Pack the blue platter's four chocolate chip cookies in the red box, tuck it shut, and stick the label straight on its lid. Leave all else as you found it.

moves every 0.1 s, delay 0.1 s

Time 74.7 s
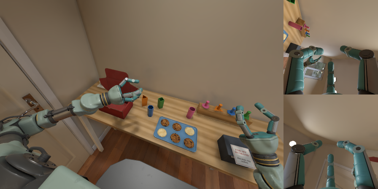C542 R601576318487447584417552520041t500469647i523514647m476514647e595634205 L504583356591491539461452579050t500536642i527484639m473484639e387590301 E523541

R533520516473497543500t500503500i499499500m501499500 L563541510467484495500t500499500i500501500m500500499e556520548
R535523516470499544500t500502500i501500500 L566547506463482501500t500505499i507496502m493496502
R537525515467501544500 L567552500459481507500
R535525511465504543500 L562553492455479513500e584516547
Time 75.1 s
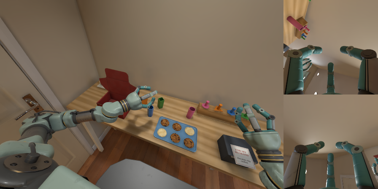C542 R611583324503471596401514507035t500473646i522513646m478512647e616618200 L523596360583504556445485582057t500538641i531482640m469482640e405597315 E523541

R531523507464506542500e565419507 L555552484453479517500i502499500m498499500e591514542
R525521501463509540500 L547549476452479519500e595507538
R519518495462511538500 L540546469451479521500e598503531
R514516489461513536500 L536543463450479524500e600497526
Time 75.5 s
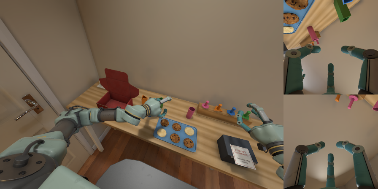C542 R620591326514511598405475516036t500474646i522513647m478513647e634596203 L538613355565546560428513569061t500539640i533481640m467481640e431601327 E523541

R509513482459515533500 L534542458449479526500e601489520
R502511476459517529500 L532540455449479529500
R495509470461519524500 L528539453450478530500
R488507467465520518500 L523534455455478530500
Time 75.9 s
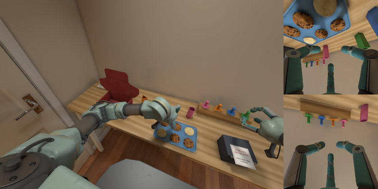C542 R623596320519554582422458546036t500474646i522513647m477513647e640582210 L547628342536586536411520541061t500539640i533481640m467481640e460597332 E523541

R485505468472521511500 L517529458461479528500
R485502472480519506500 L512521465470482524500
R488501479487516502500 L507514474478486518500
R492499485492511500500 L504508482486491512500
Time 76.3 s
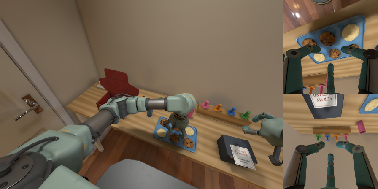C542 R619598312525574563436464568036t500474646i522513647m477513647e641577218 L551636331509599509402507519061t500539640i533481640m467481640e475590333 E523541

R495499492496507500500
hold
L499500498499499501500
L499499499
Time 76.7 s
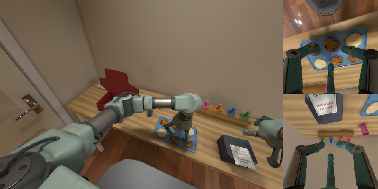C542 R618599309530577557442468575036t500474646i522513647m477513647e641575223 L552638328500600500401500513061t500539640i533481640m467481640e482587333 E523541

hold
hold
R498498499
hold
L498498499
L497497499
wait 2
